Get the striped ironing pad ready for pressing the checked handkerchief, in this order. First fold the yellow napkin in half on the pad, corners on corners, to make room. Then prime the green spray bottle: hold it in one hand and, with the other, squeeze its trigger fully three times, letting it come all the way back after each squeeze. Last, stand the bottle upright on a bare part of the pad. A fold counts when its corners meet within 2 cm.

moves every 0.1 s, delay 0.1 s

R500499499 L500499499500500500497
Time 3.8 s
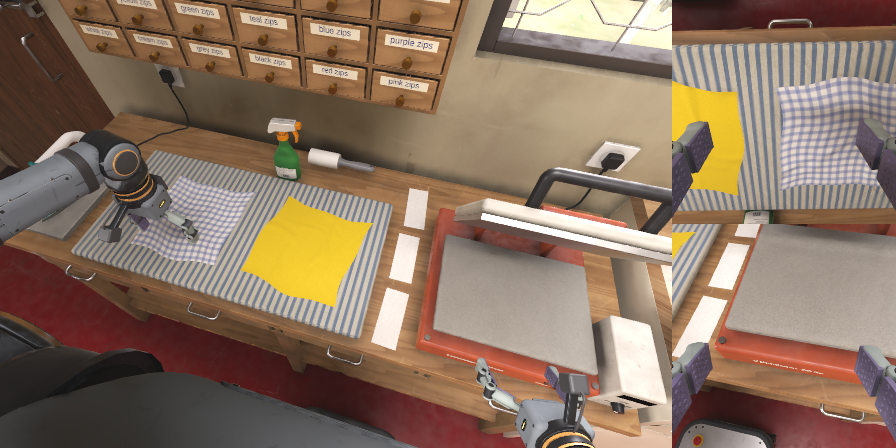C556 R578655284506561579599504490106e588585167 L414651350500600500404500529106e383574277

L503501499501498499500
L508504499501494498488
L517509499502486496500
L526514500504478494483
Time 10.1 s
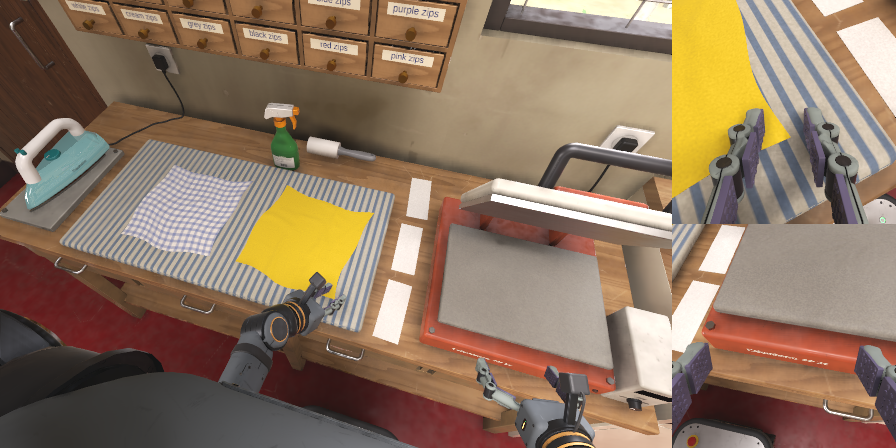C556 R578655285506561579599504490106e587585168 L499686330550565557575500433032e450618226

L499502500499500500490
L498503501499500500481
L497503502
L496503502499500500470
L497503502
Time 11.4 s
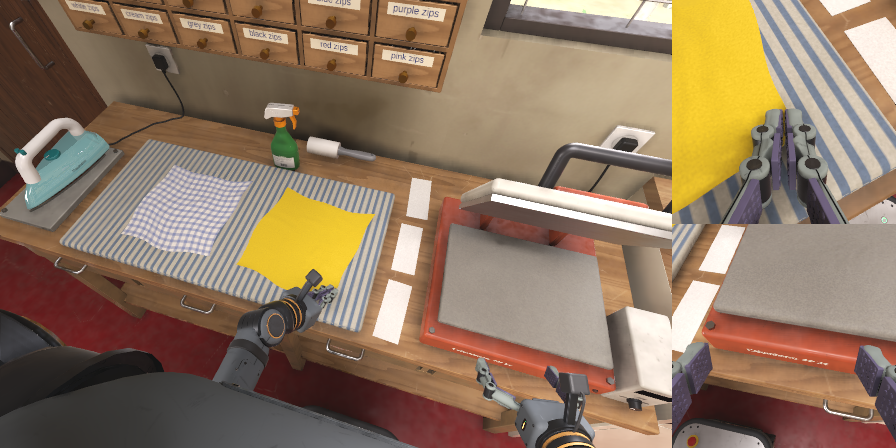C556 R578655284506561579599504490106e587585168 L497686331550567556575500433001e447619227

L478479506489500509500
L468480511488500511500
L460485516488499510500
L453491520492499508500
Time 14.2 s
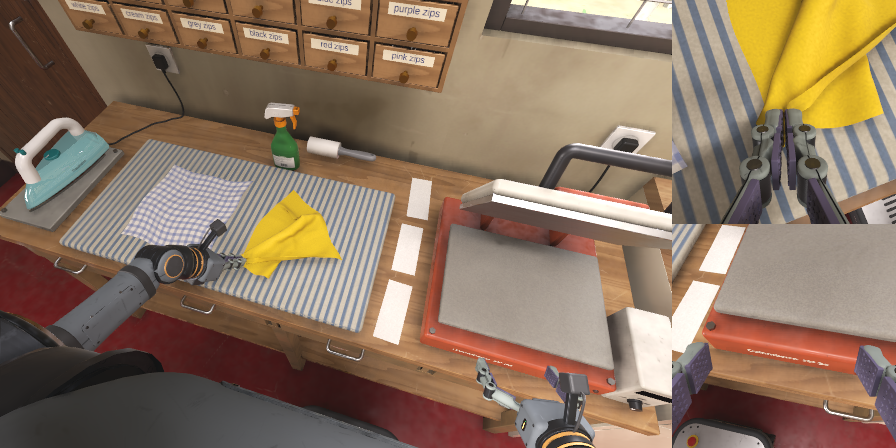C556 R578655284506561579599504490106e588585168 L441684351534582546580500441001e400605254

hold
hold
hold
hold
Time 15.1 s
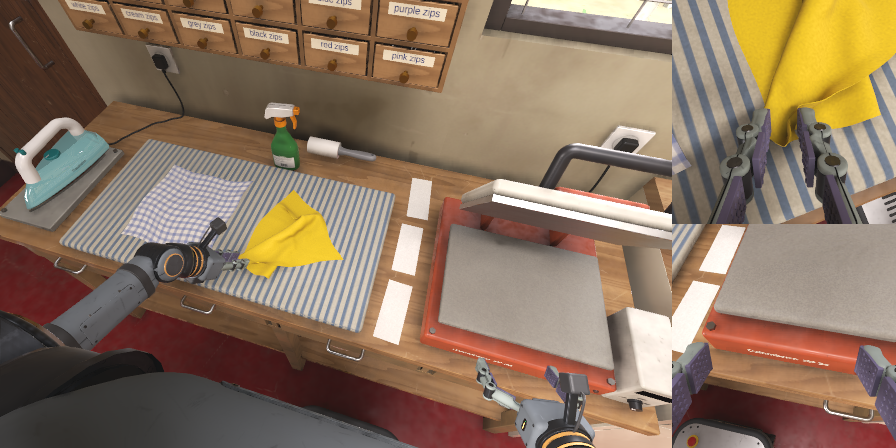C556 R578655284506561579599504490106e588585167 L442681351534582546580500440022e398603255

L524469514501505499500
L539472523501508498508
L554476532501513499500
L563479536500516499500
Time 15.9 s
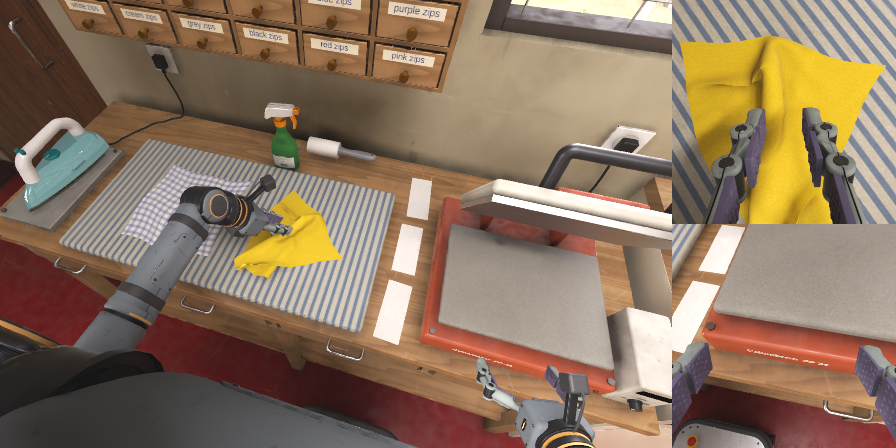C556 R578655284506561579599504489106e587585167 L473666369546582534560500420030e424618272

L522491508500507501500
hold
hold
hold
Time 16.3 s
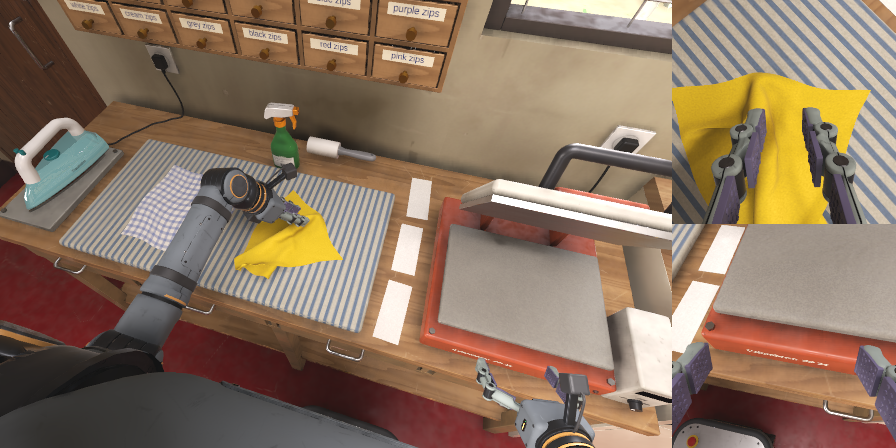C556 R578655284506561579599504490106e587585167 L478664372547582531555500416030e430619275

hold
hold
L507503495501501500500
L516508490501502499500
L531516480501504499500
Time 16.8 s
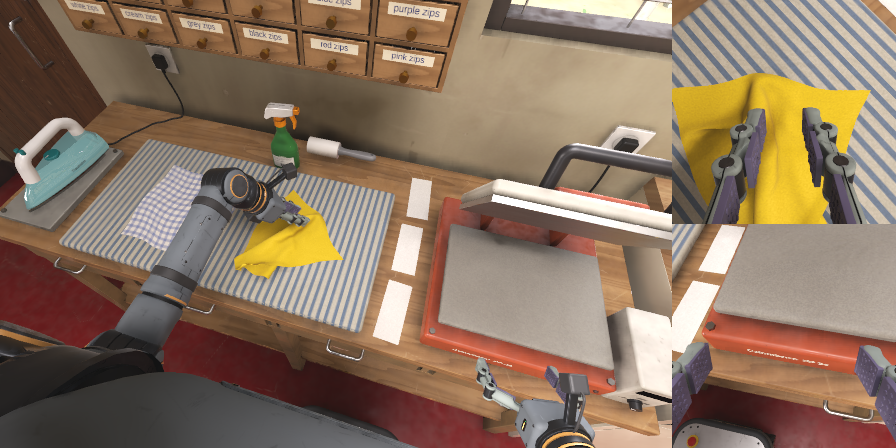C556 R578655284506561579599504490106e587585167 L480665371547582531555501416030e431620274

L544522472500505499500
L552526467500505500500
L553527466500505500500
L543527472500504500500
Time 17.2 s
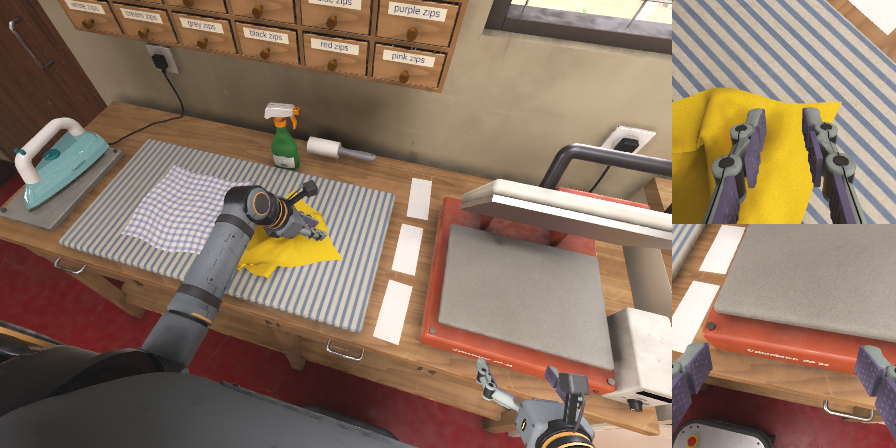C556 R578655284506561579599504490106e587585167 L494672363550582529550500413030e445624267

L529526480
L514526489
L505524495
L501519498
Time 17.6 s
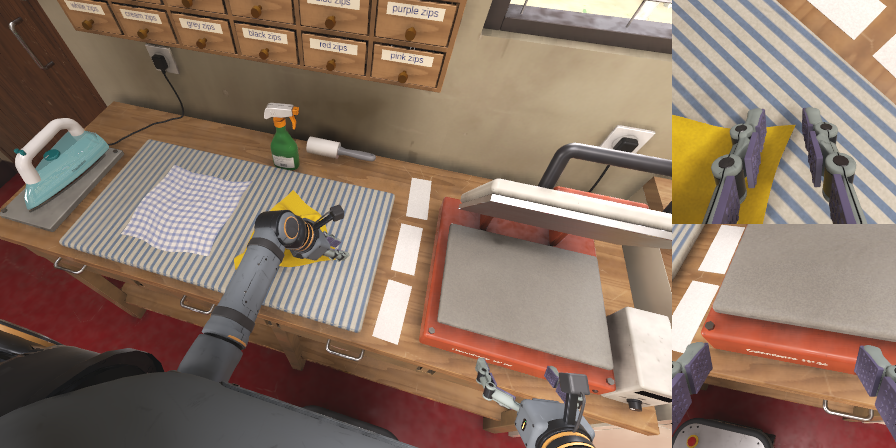C556 R578655284506561579599504490106e587585168 L503682357550582528548500412030e451624264

L499513499
L499507499
hold
hold
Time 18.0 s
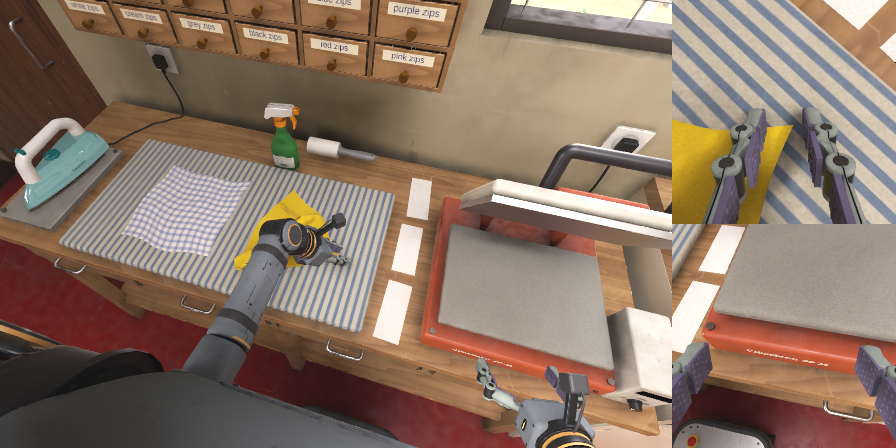C556 R578655284506561579599504490106e587585168 L504686357551582528548501412030e452624264

hold
hold
L499502500499500500493
L498502501499501500483
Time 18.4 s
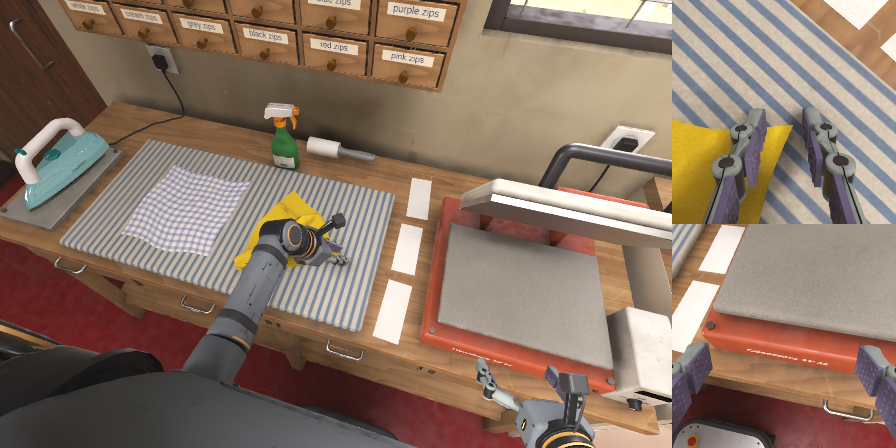C556 R578655284506561579599504490106e587585168 L504686357551582528548501412029e452624264

L497502502
L497502502499500500474
L497502502
L498502502
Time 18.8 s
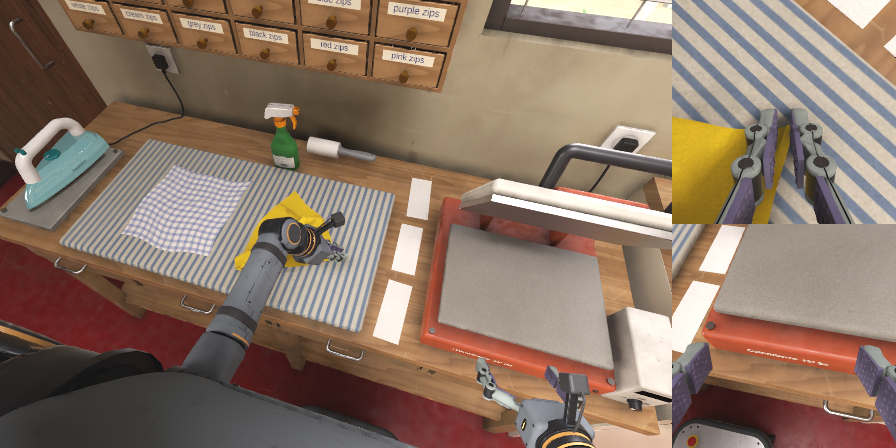C556 R578655284506561579599504490106e587585167 L503686357551582528547501412002e451624265

L497501502500500500500
L497501503
hold
hold
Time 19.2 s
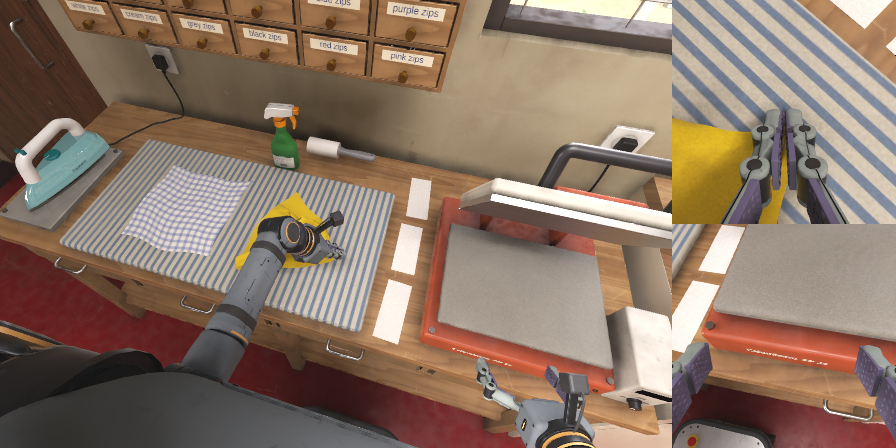C556 R578655284506561579599504490106e587585168 L502686358551582528547500412001e451624267

L499496499
L499489497
L500479495
L501470496
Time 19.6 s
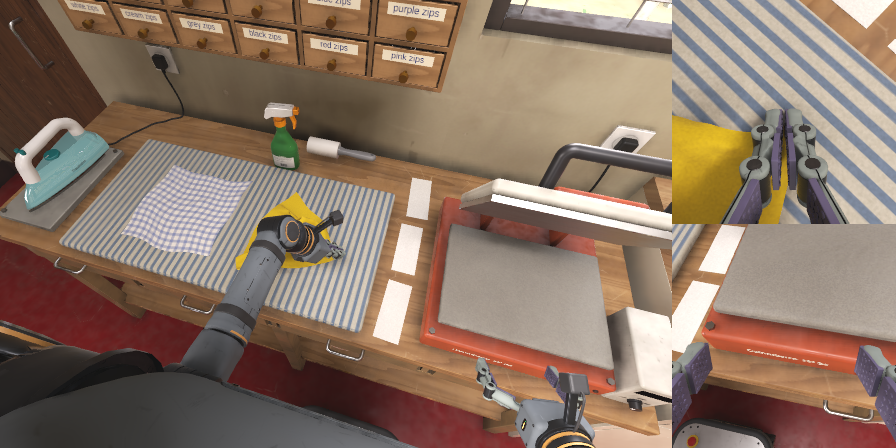C556 R578655284506561579599504490106e587585167 L502684358551582528547500412001e451624265

L500467504500498500500
L498469516500496500500
L493472531500493500500
L488475542500491499500
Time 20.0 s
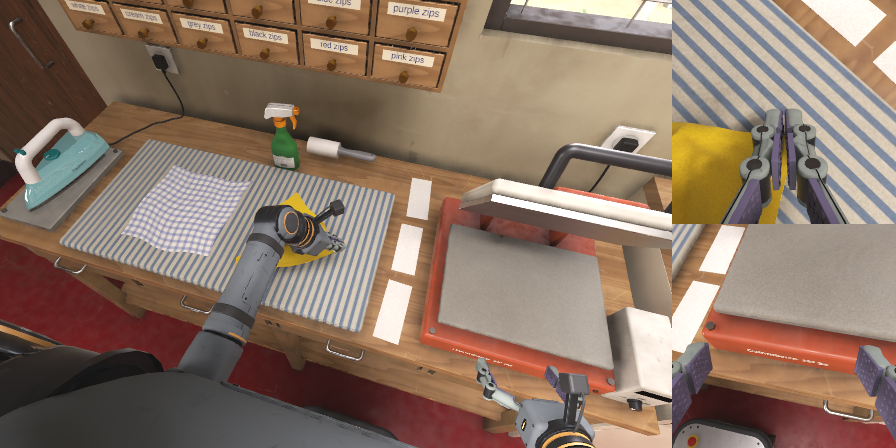C556 R578655284506561579599504490106e587585168 L502674361550582529550501413001e451624268

L479477545500489499500
L470478544500488500500
L463482542500485500500
L461486541500483500500
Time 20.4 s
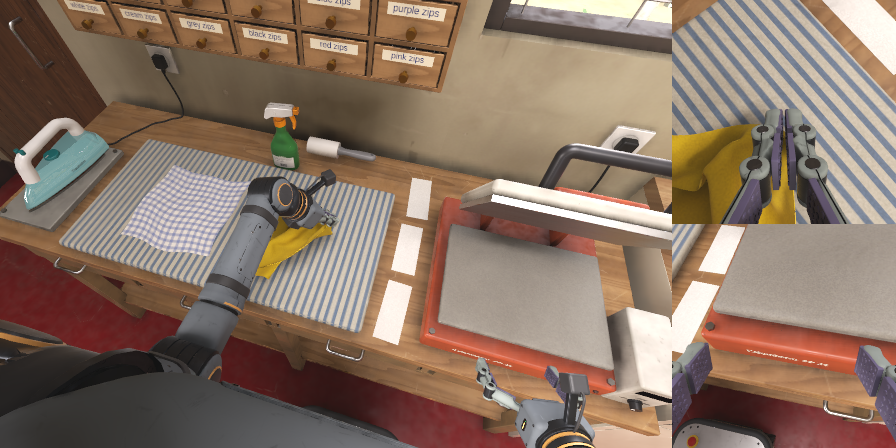C556 R578655284506561579599504490106e587585167 L495667375546582534560500420001e446621278

L460493543500481500500
L461499544500482500500
L463508545501483500500
L466515544501485501500
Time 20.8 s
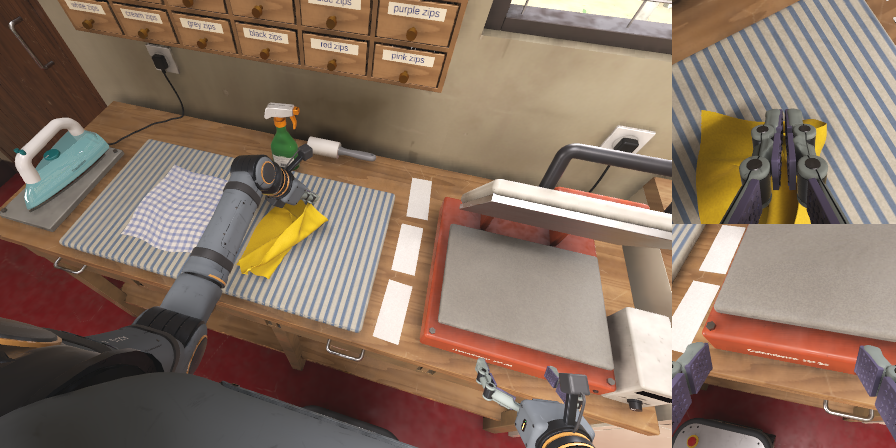C556 R578655284506561579599504490106e587585167 L483665390539582542575499433001e442617287

L472522540501487501500
L478527536501488501500
L486528528501490500500
L492527521501491500500
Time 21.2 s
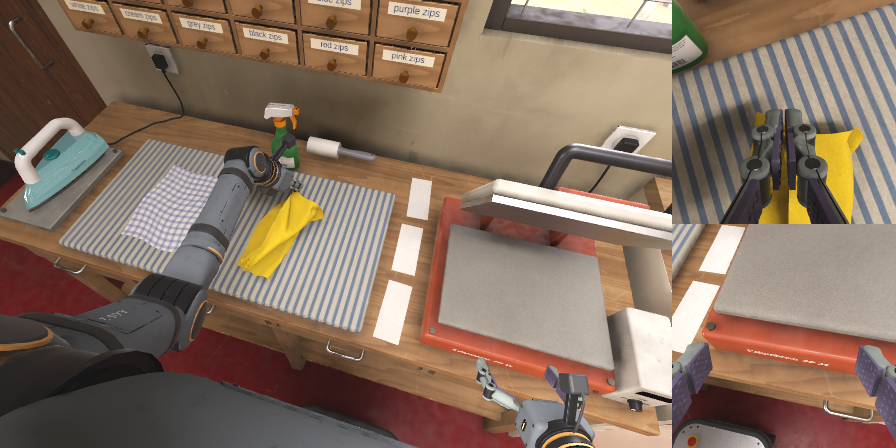C556 R578655284506561579599504490106e587585167 L474673403532582548584499445001e444612298

L496524515501493501500
L498523512500493501500
L499519508500495501500
L500514505500496501500
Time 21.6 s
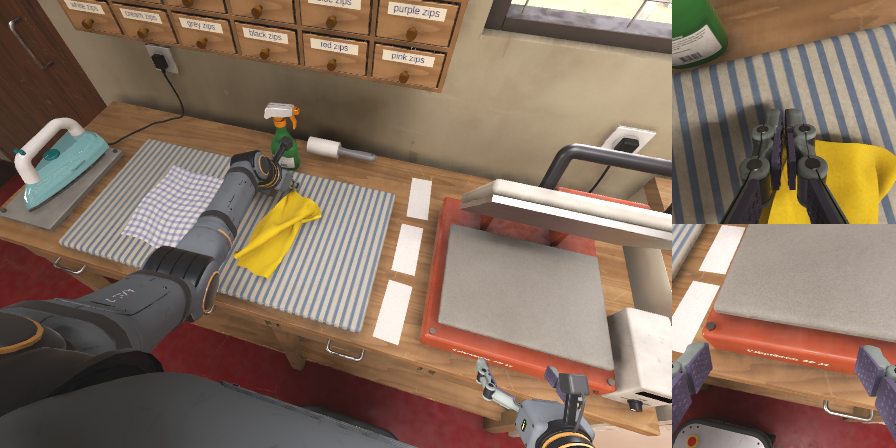C556 R578655284506561579599504490106e587585167 L472681409528582550588499452001e449606305

L500508502
hold
hold
L500500499
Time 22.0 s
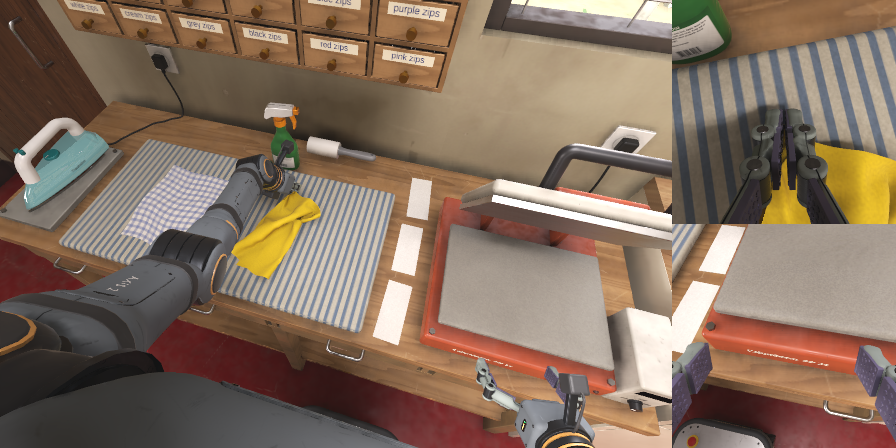C556 R578655284506561579599504490106e587585167 L472684410526582551589500455001e450605307

hold
L500499499
L500499499500500500520
hold
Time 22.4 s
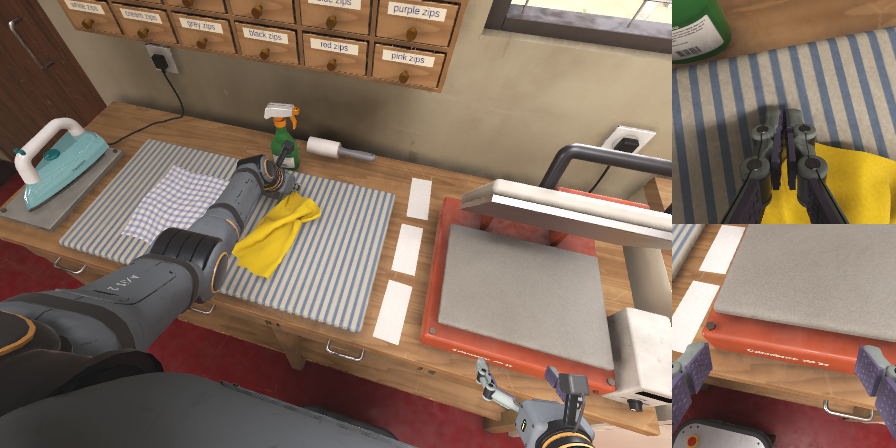C556 R578655284506561579599504490106e587585167 L472684410526582551589500455001e450605307

hold
hold
hold
hold
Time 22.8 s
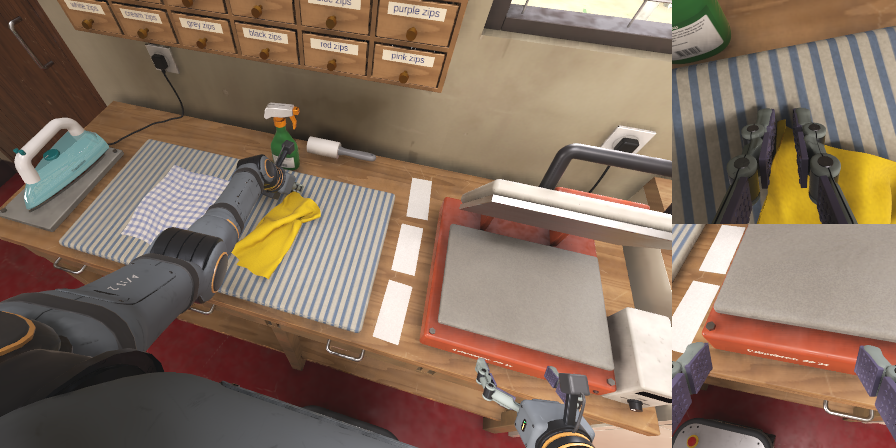C556 R578655284506561579599504490106e587585167 L472684410526582551589500455022e450604307

L500496499
L500491499
L498483498500501500500
L496474497500503500500
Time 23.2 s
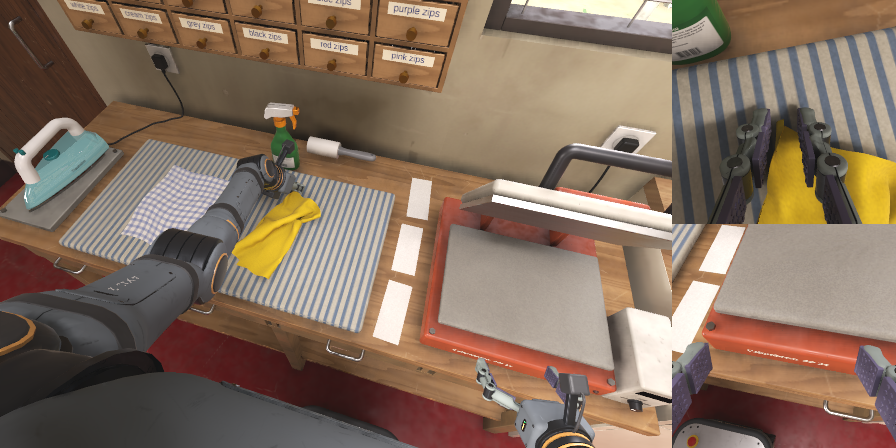C556 R578655284506561579599504490106e587585167 L472683410526582551589500455021e449606306

L492472492499509501504
L488476486497518501500
L482484479496528501508
L477490474497536501500
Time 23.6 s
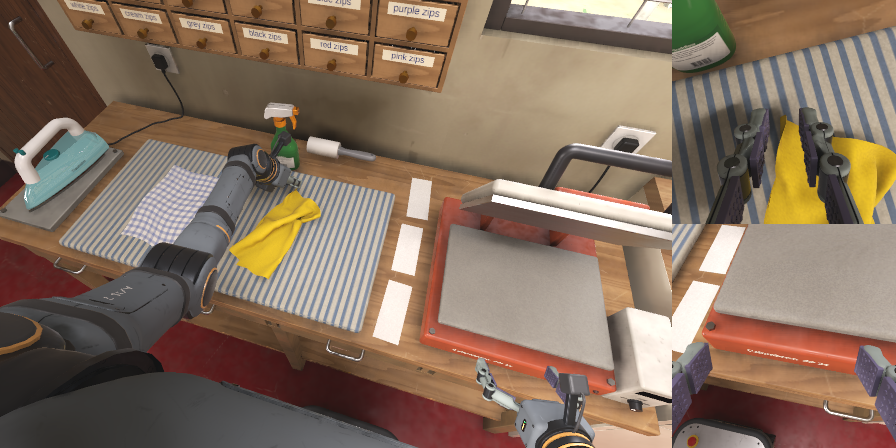C556 R578655284506561579599504490106e587585167 L469675408531583546583501444027e443608303

L474493470499540499500
L473493467501542498500
L476493470502537496500
L481493475502529496500
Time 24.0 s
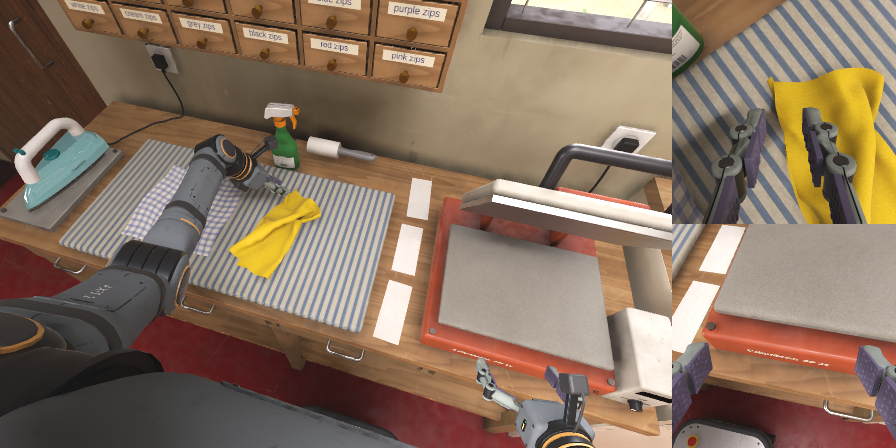C556 R578655284506561579599504490106e587585167 L461673398547584528551500414030e434605303

L488495483502519497500
hold
hold
hold
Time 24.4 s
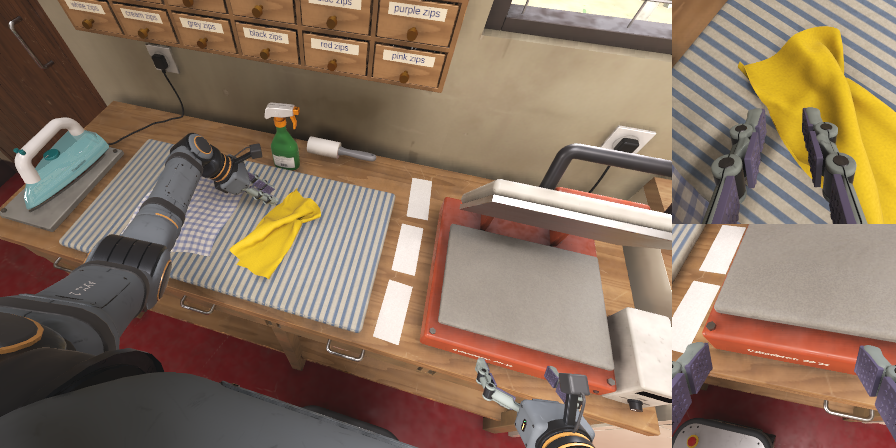C556 R578655284506561579599504490106e588585167 L458672393554582519532501405030e431604304

hold
hold
hold
L500502490500501500516
L500506477500502499540
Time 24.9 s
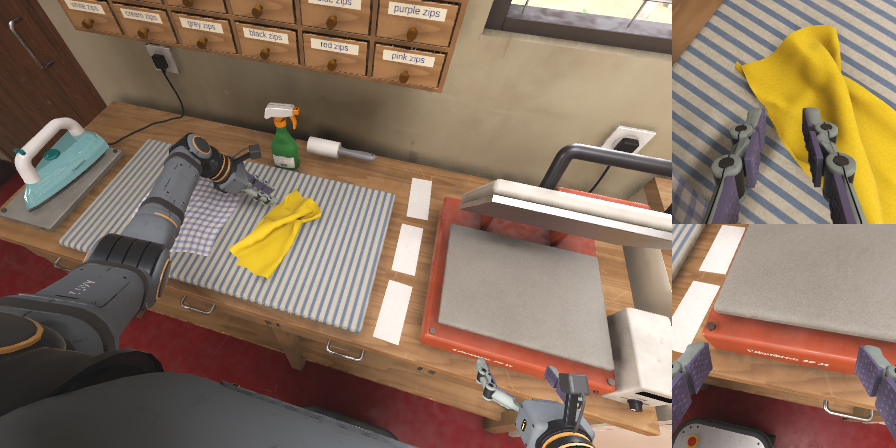C556 R578655284506561579599504490106e587585167 L458672393555582519531500405030e431604303

L501512456499504499540
L501515439499505499540
L502517429500506500540
L503517430500506500531
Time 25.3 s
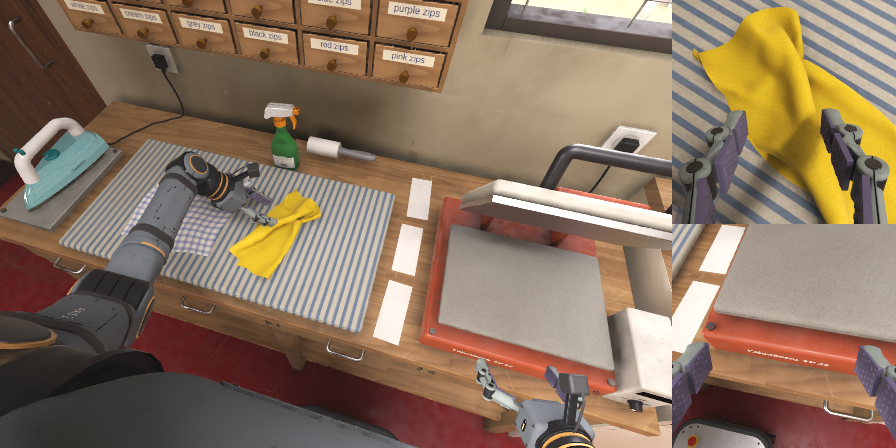C556 R578655284506561579599504490106e588584167 L458676376555582516527500404073e423612288

L503518445
L503520464499503499500
L502521481499502499500
L501521492
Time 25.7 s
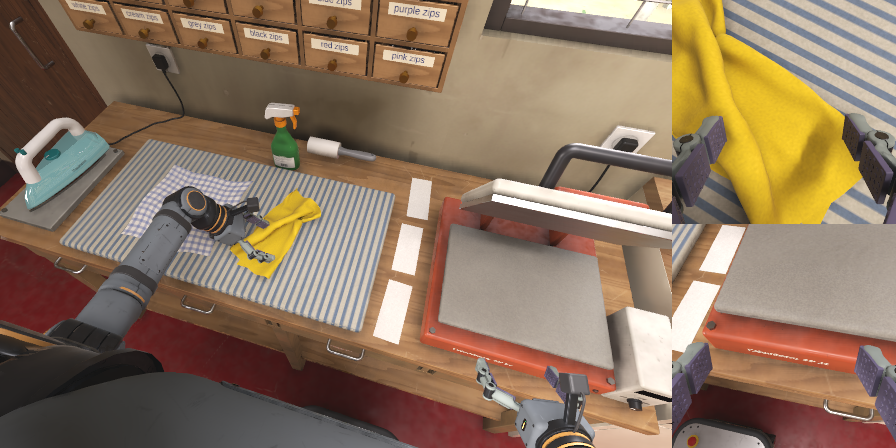C556 R578655284506561579599504490106e588585168 L459683362556582513523500403090e419614277

L500517497
L500512498
L500506498
hold
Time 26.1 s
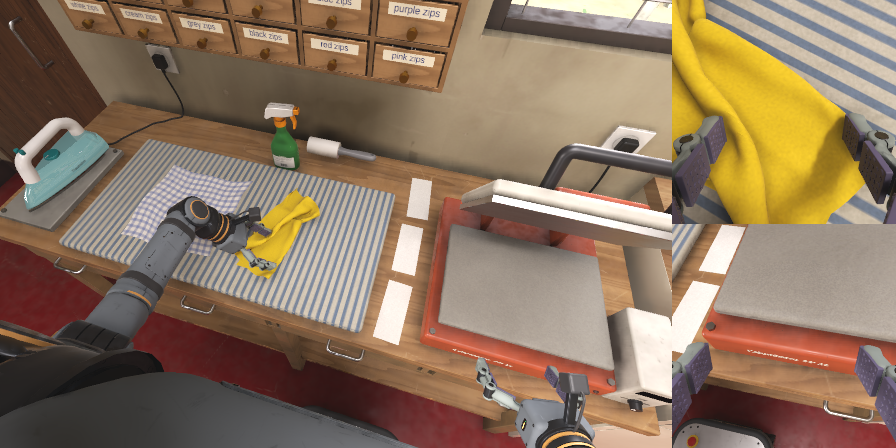C556 R578655284506561579599504490106e588585167 L459688361557581513523500403090e421615277

hold
L499501499
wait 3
L500500498
L503499496
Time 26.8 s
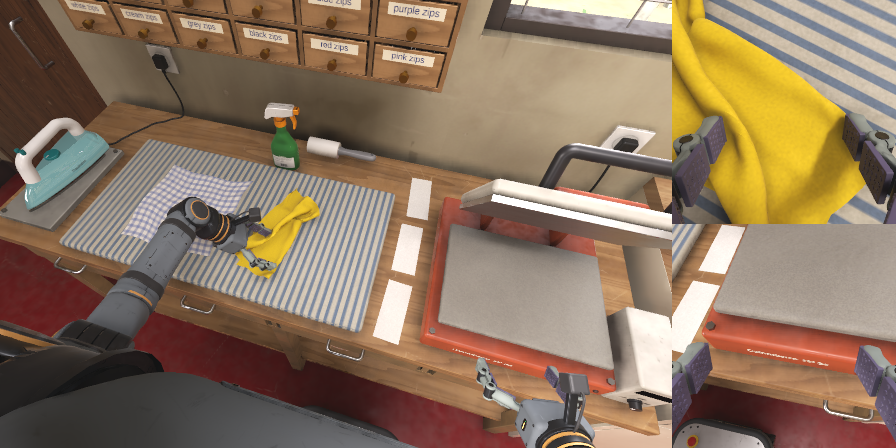C556 R578655284506561579599504490106e587585168 L459688362556582513523500403090e421615278

L508499494
L513499492
L516498490
L517499489
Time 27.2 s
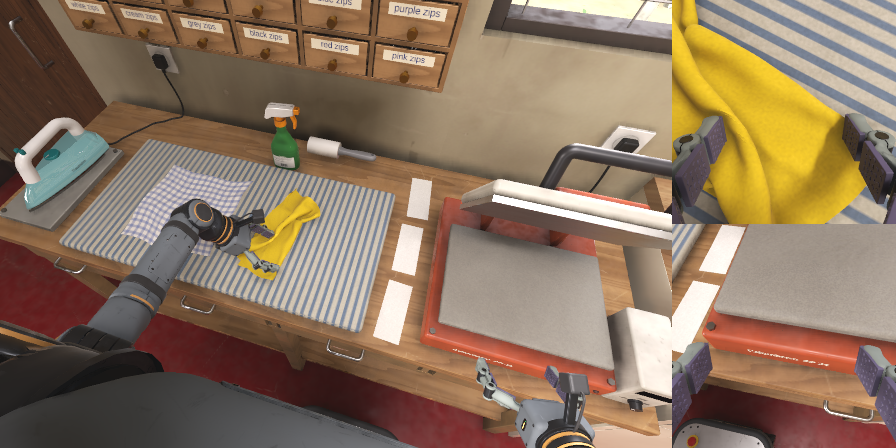C556 R578655284506561579599504490106e588585167 L462688359556582513523500403090e422616275

L518499489
L517499489
L518498489
L518499489
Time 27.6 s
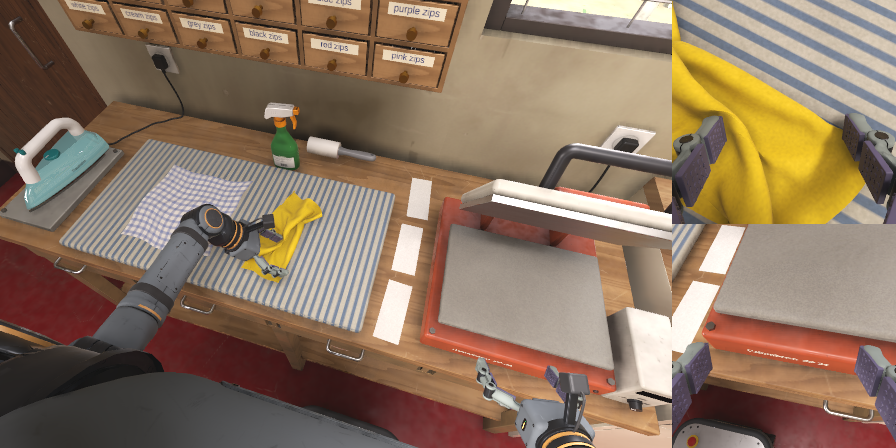C556 R578655284506561579599504490106e588585167 L468687356556582513523500403090e424618272

L517499489
L514498491
L510495493
L506485496
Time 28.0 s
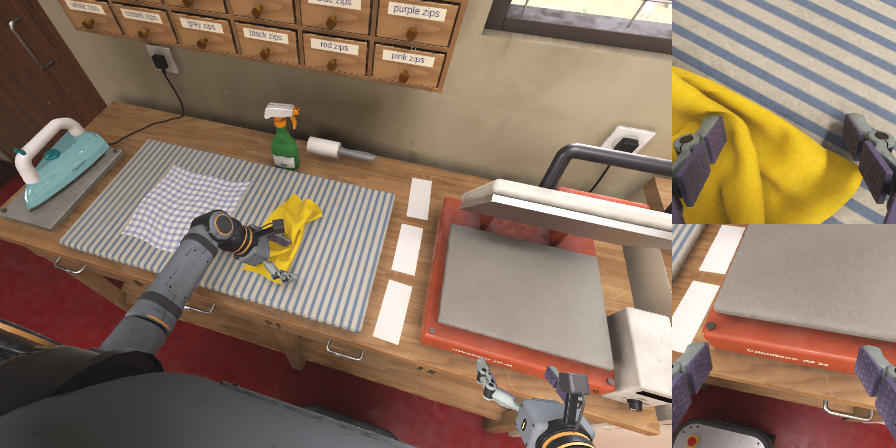C556 R578655284506561579599504490106e587585167 L473687353556582513523500403090e426619269

L502475500500500500484
L495471515
L488474531500499500460
L481480552500498500460
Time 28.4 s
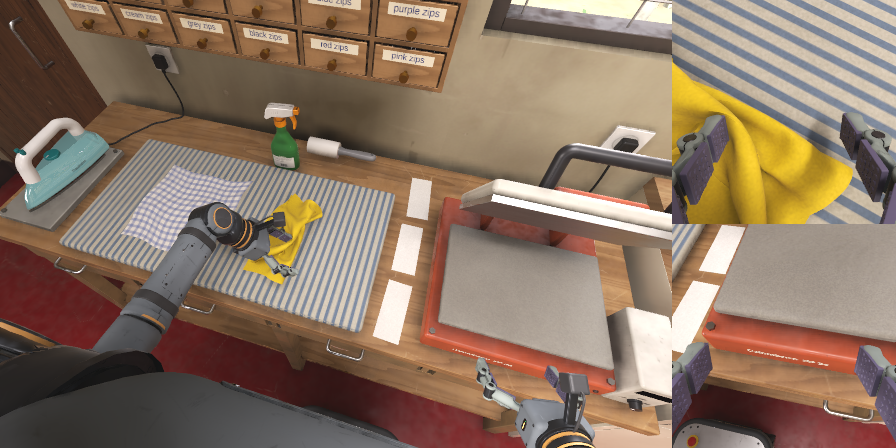C556 R578655284506561579599504490106e588585168 L472679357556582513523500403077e424618272

L475486566499497500460
L471487575500496500467
L469485575500495500500
L472484563501494500500
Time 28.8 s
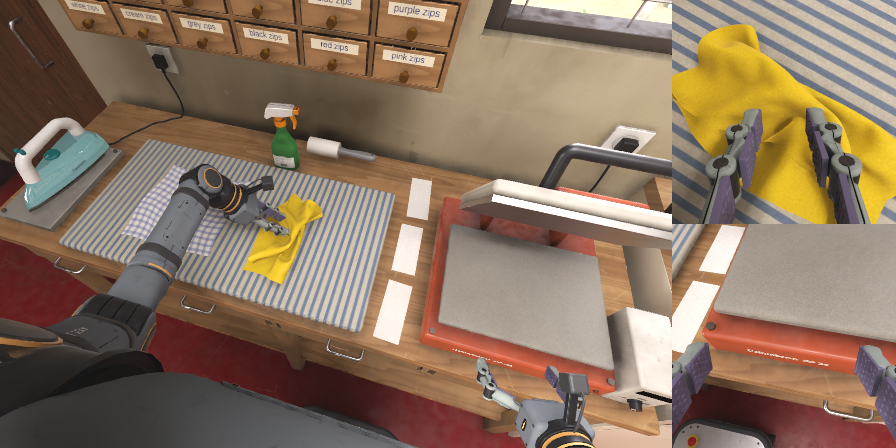C556 R578655284506561579599504490106e588585167 L463675380556582514527499404031e428611292

L478485547502495500500
L486490527
L493494513501498501500
hold
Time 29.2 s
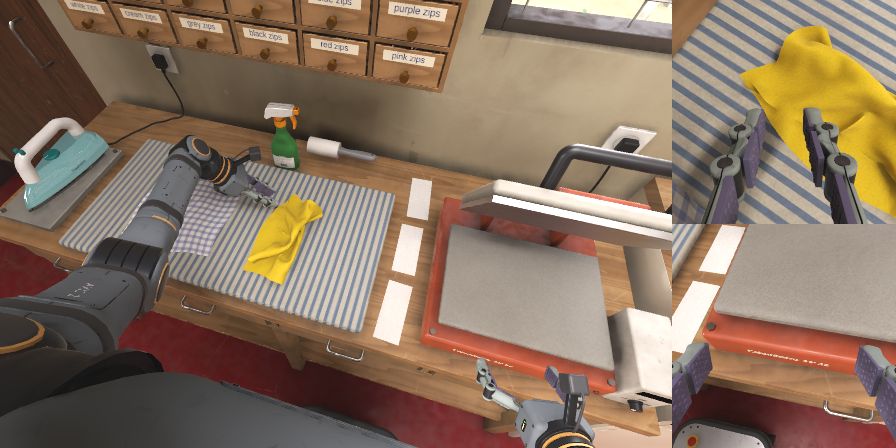C556 R578655284506561579599504490106e587585167 L458671392556581517531499405031e431604304

hold
hold
hold
L494500492501499499500
L488501482502497498504
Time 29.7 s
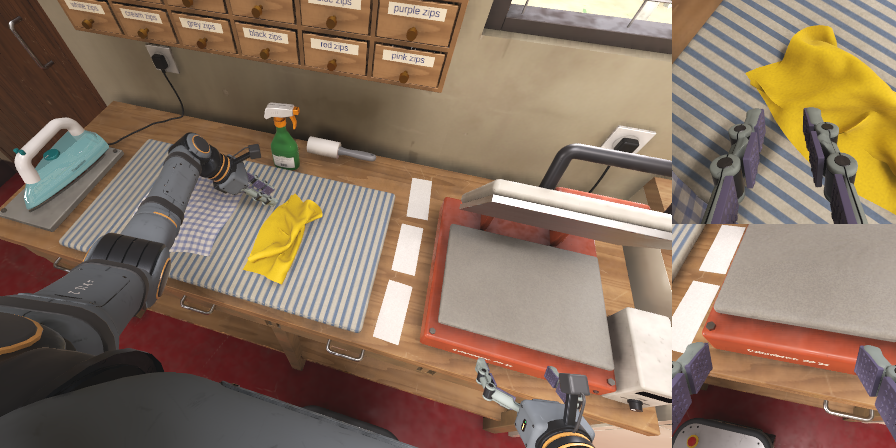C556 R578655284506561579599504490106e587585167 L458671393555581518531500405031e431604303

L477502465502495497500
L471502450502494497506
L467500437502494498500
L469497429501495499500
